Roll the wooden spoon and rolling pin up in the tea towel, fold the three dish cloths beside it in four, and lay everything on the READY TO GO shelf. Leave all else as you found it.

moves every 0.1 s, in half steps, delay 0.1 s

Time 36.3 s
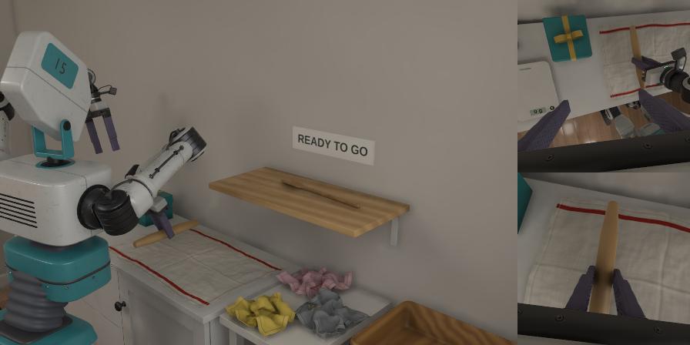C517 R417689691527591533574502433033e447591626 L361620722524596488566474429128e286572686

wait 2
R500498500
hold
R500500500
R500502500
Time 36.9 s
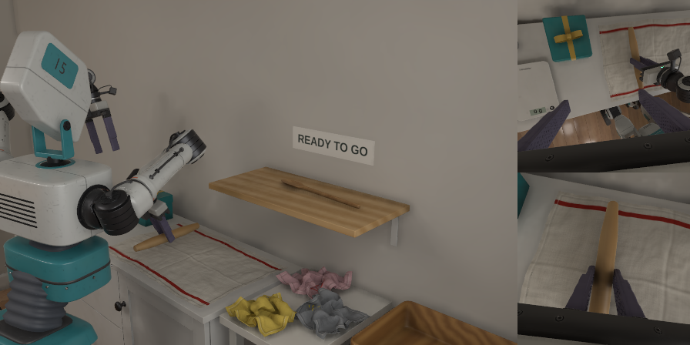C517 R417692692527591533574502433033e447592627 L361620721524596488566474429128e286572686

R500504500
R500506500
R500508500
R500508500
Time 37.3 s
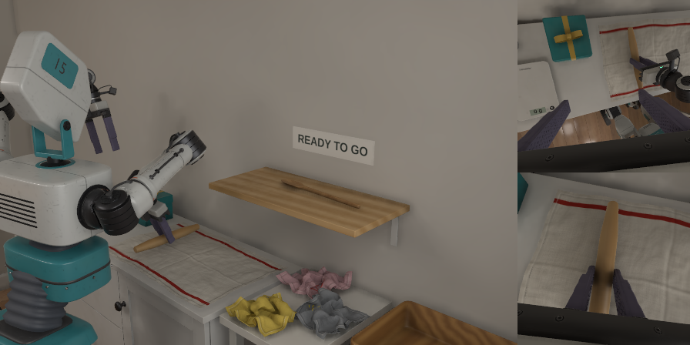C517 R417693692527591533574502433033e447593627 L361620721524596488566474429128e286572686

R500510500
R500510500
R500510500
R498508499
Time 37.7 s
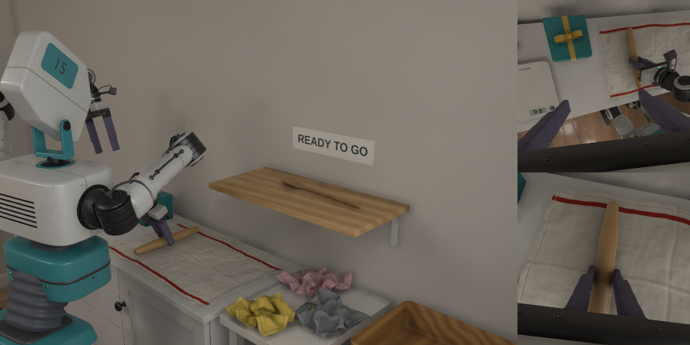C517 R417695692527591533574502433033e447594628 L361620721524596488566474429128e286572686

R498508499
R500510500e496500502
R500510500
R500500500500500500500
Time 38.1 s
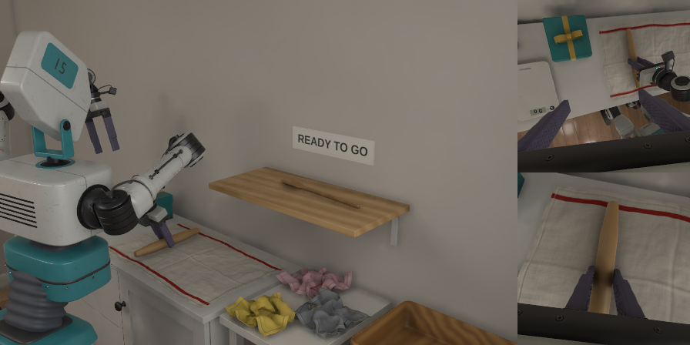C517 R417697692527590533574503433033e446595628 L361619721524596488566474429128e286572686

hold
R500500500
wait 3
R500500500500500500513
hold
R500500500497498501500
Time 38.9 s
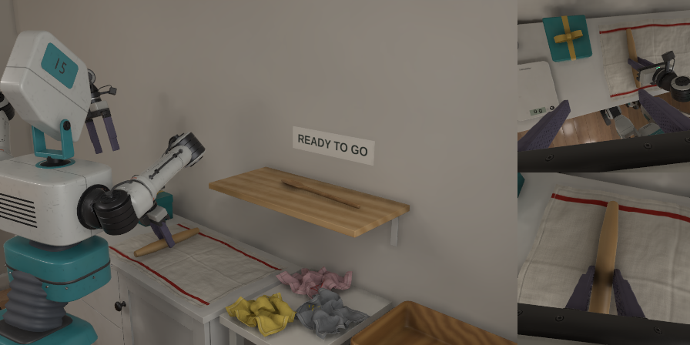C517 R417697692527590533574503433033e446595628 L361620721524596488566474429128e286572686

hold
R500500500500500500500
hold
hold
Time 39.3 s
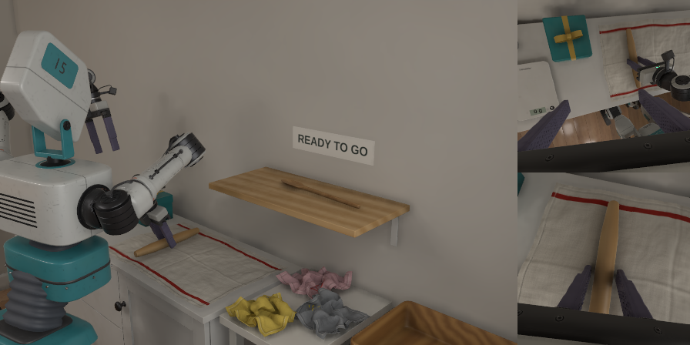C517 R417697692527591533574502433046e446595628 L361620721524596488566474429128e286572686

hold
R498486496
R494470494
R493452492
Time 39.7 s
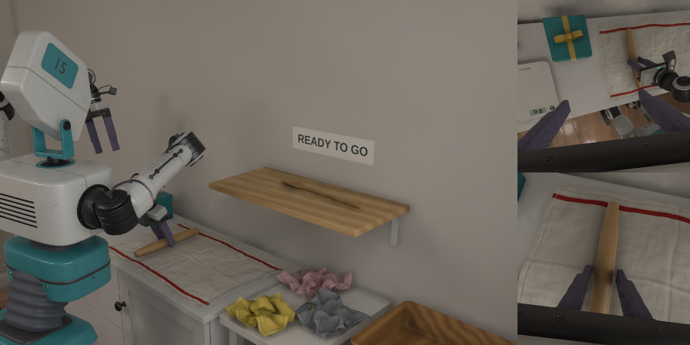C517 R416695691527591533574502433046e446594628 L361620722524596488566474429128e286572686

R493438492500502500500
R498422492500506500500
R505412491500512500500
R513408485500516500500
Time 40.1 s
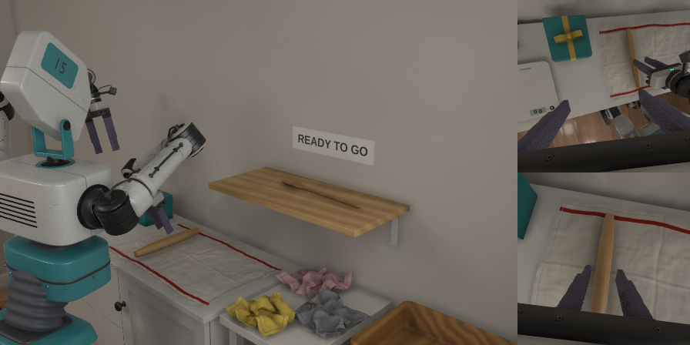C517 R415680689528590532572503431046e447587624 L361620721524596488566474429128e286572686

R521408480500518500500
R528408472498520499500
R532410468497518501500e510454455
R536412465500518500500
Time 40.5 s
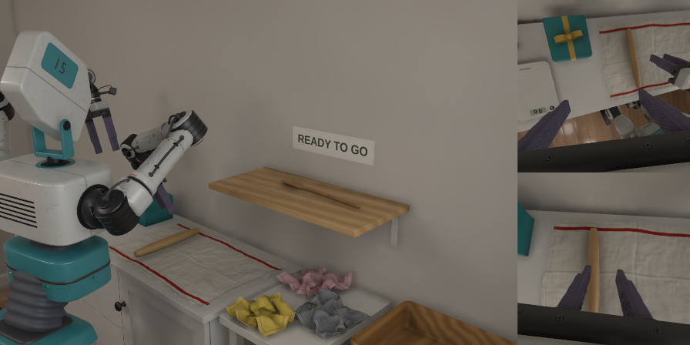C517 R420659684532591528562502422046e449577616 L361620721524596488566474429128e286572686

R540416463500518500500
R541422461500518500500
R541428461498520499500
R542434459498524499500
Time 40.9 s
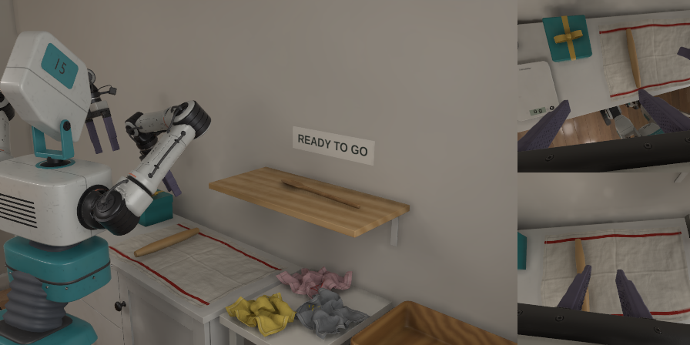C517 R429641676535591524551503414046e453569605 L361620721524596488566474429128e286572686

R546438460498528499500
R554440457500530500500
R560442456500532500500
R568442454498532499500
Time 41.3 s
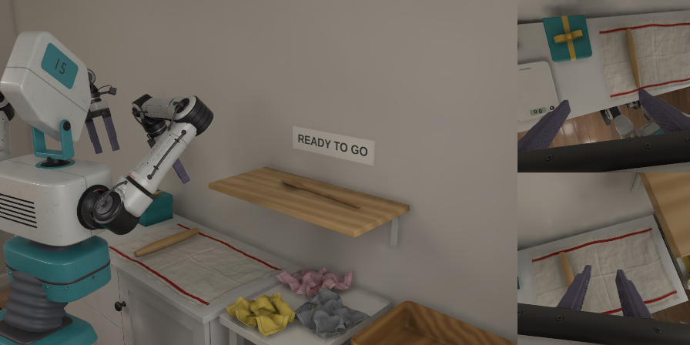C517 R439628667539591516532503405046e456564595 L361620721524596488566474429128e286572686

R572444454498532499500
R578448452500534500500e510490458
R582454453498534499500
R582460453499532497500
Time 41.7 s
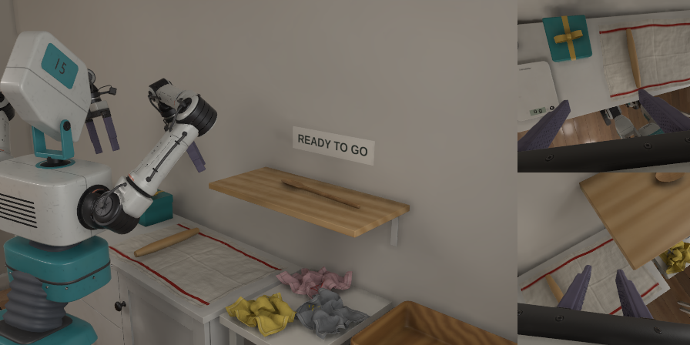C517 R456616656541591506507503400046e459562586 L361620721524596488566474429128e286573686

R581468454499532497500
R582478453500532500500
R581488454500532500500
R581496454501530498500
